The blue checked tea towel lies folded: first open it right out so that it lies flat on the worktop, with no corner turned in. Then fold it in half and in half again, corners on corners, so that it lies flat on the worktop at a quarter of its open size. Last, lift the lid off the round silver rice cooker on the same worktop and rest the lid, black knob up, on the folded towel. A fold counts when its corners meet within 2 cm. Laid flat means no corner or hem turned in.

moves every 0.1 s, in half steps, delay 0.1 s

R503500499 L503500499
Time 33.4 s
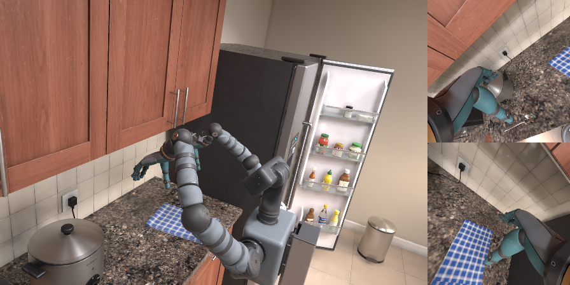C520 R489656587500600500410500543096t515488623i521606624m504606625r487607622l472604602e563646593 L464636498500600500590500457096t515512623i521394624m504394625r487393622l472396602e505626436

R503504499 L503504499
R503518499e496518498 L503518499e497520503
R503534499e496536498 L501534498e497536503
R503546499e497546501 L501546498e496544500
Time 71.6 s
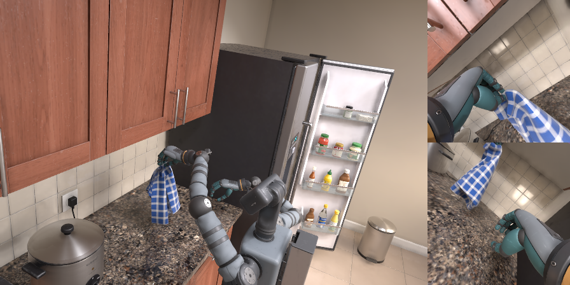C520 R529712617447585503415447505031t515524624i521570625m504570626r488571622l473573609e629709588 L463654579449580531569559458000t516466624i521450625m503452626r487452622l472451609e508651487

L516500539502506501500
L512498522502504501500
hold
hold
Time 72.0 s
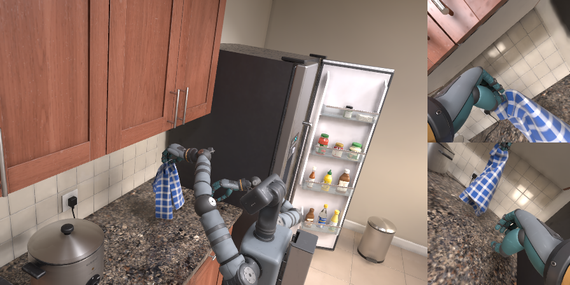C520 R530712617447585503415447505031t515524624i521570625m504570626r488571622l473573609e629709588 L465654586450580533567560456000t516466624i521450625m503452626r487452622l472451609e512654495

hold
hold
hold
hold
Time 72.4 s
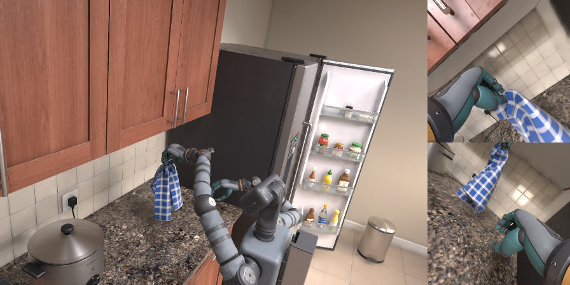C520 R529712617447585503415447505031t515524624i521570625m504570626r488571622l473573609e629709588 L465654586450580533567560456000t516466624i521450625m503452626r487452622l472451609e512654495

L500500494
R500498496
hold
hold
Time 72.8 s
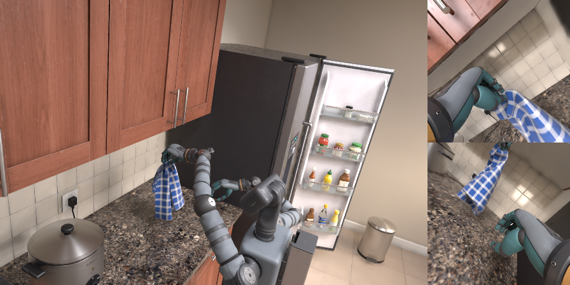C520 R529712616447585503415447505031t515524624i521570625m504570626r488571622l473573609e629709588 L465654586450580533567560456000t516466624i521450625m503452626r487452622l472451609e512654495

hold
hold
hold
hold
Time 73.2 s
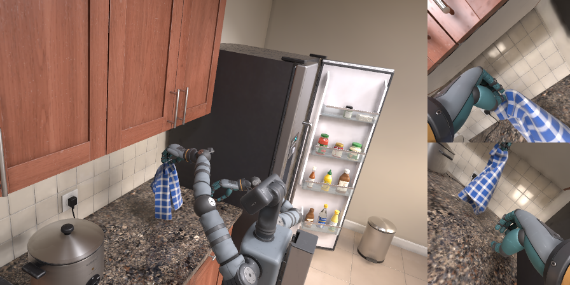C520 R529712616447585503415447505031t515524624i521570625m504570626r488571622l473573609e629709588 L465654586450580533567560456000t516466624i521450625m503452626r487452622l472451609e512654495

hold
hold
hold
hold
